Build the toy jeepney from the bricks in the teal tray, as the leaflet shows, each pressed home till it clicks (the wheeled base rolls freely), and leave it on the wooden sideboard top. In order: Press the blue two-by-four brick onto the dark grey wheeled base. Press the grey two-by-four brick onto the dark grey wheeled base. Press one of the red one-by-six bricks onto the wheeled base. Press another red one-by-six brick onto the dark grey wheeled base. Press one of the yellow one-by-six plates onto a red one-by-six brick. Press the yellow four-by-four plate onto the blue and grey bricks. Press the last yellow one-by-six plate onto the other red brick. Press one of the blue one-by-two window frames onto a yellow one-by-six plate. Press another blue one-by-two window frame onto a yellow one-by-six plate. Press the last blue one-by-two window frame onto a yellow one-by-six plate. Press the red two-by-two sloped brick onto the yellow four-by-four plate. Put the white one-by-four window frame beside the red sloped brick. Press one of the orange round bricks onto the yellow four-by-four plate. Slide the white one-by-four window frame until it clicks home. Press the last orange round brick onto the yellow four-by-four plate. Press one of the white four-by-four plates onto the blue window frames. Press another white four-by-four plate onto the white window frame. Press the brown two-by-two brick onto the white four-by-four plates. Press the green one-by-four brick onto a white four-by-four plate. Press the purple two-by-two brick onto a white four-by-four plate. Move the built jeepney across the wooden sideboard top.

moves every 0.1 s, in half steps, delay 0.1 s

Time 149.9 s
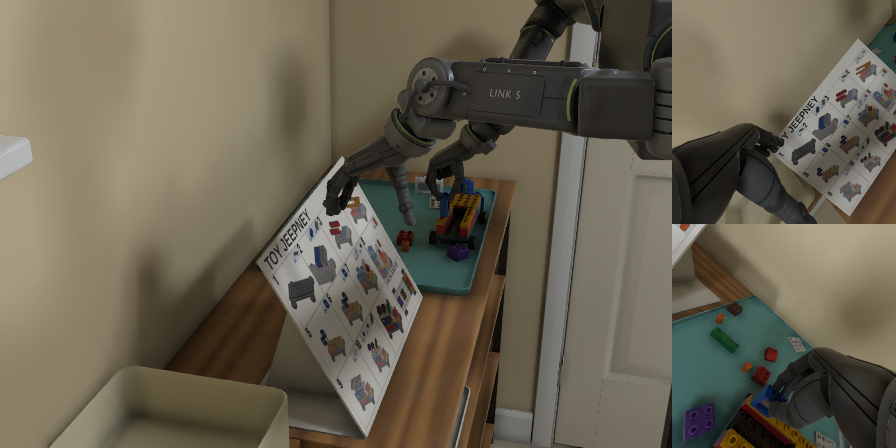C525 R552669658500600500404500529010t513526604i520549606m505550606r491535547l482535543e614578697 L512613510500600500588500453081t513510603i518411604m503410605r489410602l476412586e585560446

R499502502499502502500
R497504503499506502500
R497506503498508504500
R497504503498508504500
R499504502
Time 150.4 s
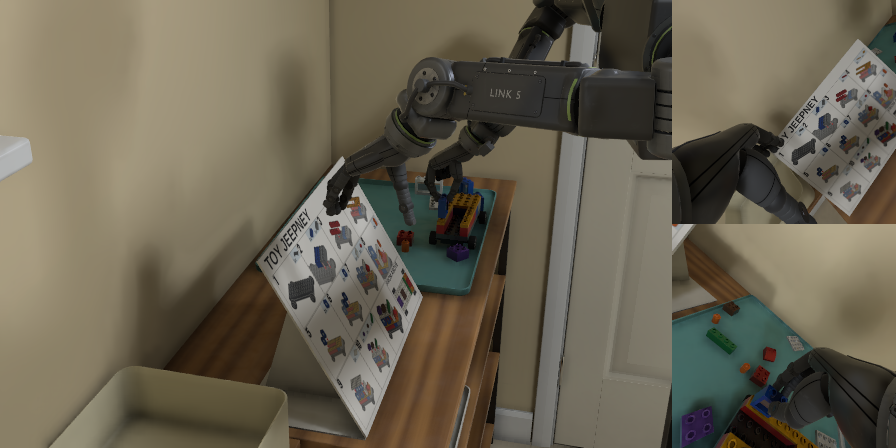C525 R552669659499600499405499532010t513526604i520549606m505550606r491535547l482535543e613579697 L512613510500600500588500453081t513510603i518411604m503410605r489410602l476412586e585560446

R502506501
hold
hold
R500502500
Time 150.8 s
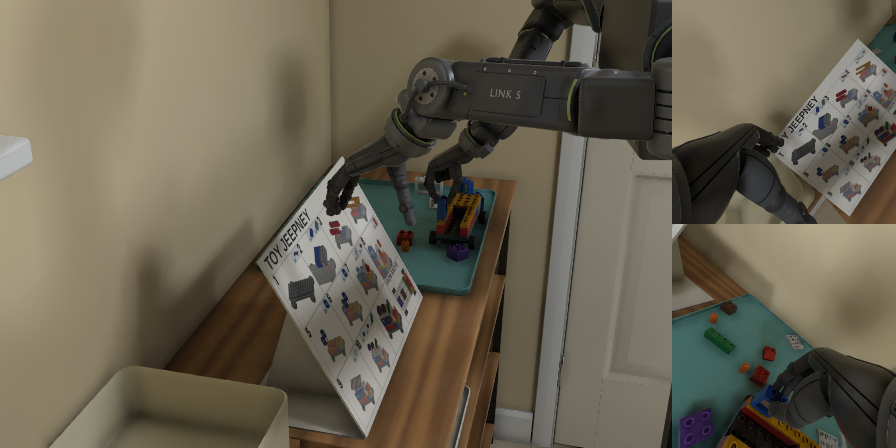C525 R551670659498600499406499534010t513526604i520549606m505550606r491535547l482535543e612579697 L512613510500600500588500453081t513510603i518411604m503410605r489410602l476412586e585560446

R500502500
R503504499
R503504499
hold
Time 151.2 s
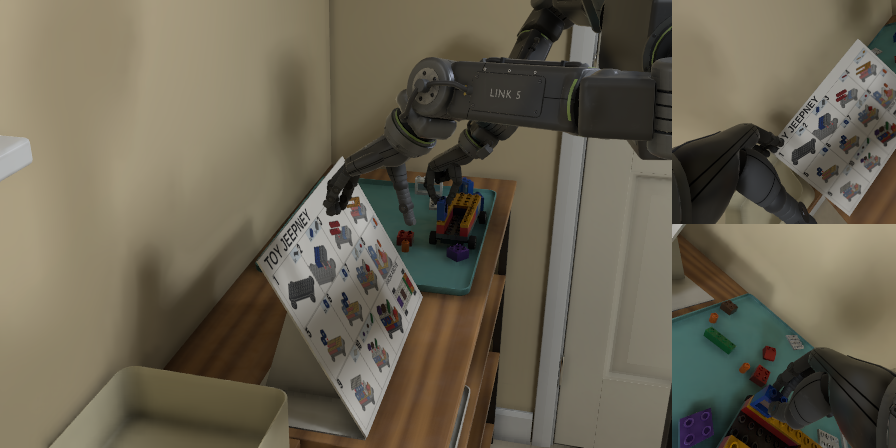C525 R551671659498600499406499534010t513526604i520549606m505550606r491535547l482535543e612580697 L512613510500600500588500453081t513510603i518411604m503410605r489410602l476412586e585560446

hold
hold
hold
R502506501t501519493i498489495m499491495r500501500
R502508501t502523491i497487495m499489495
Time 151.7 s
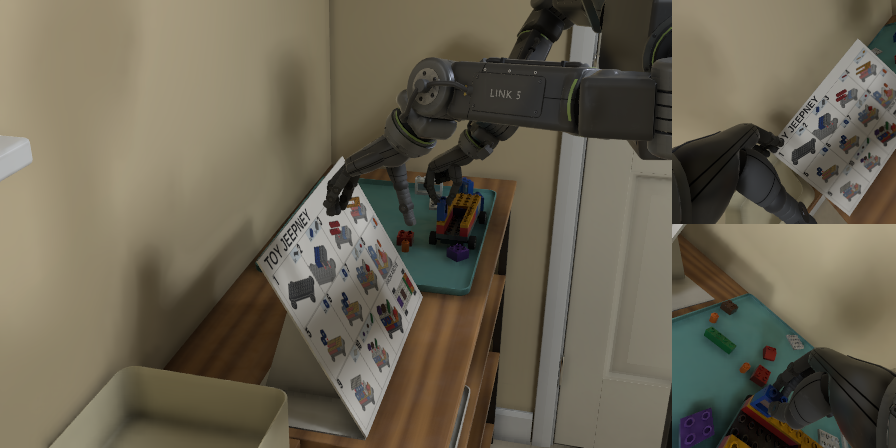C525 R551671659498600499406499534010t513526604i520549606m505550606r491535547l482535543e612580697 L512613510500600500588500453081t513510603i518411604m503410605r489410602l476412586e585560446

R502512501t502524490
R502512501
Ri498486494
hold
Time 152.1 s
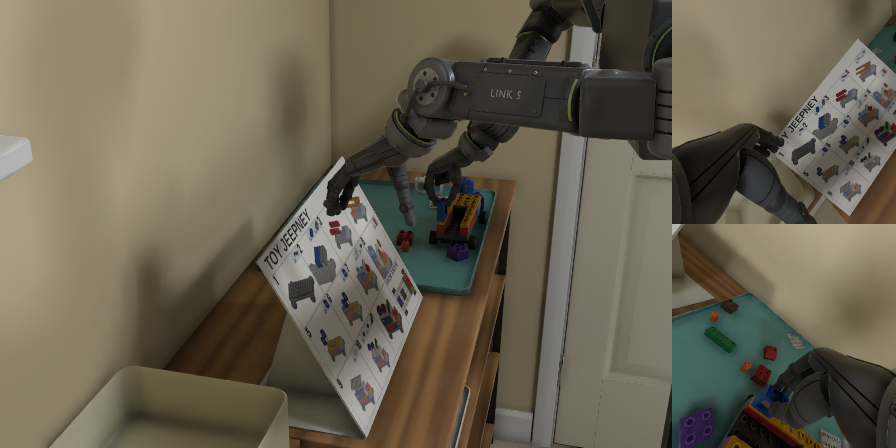C525 R551672659498600499406498533010t512527604i519549606m505550605r492536547l482535543e611580697 L512613509500600500588500453081t513510603i518411604m503410605r489410602l476412586e585559446

hold
hold
hold
hold
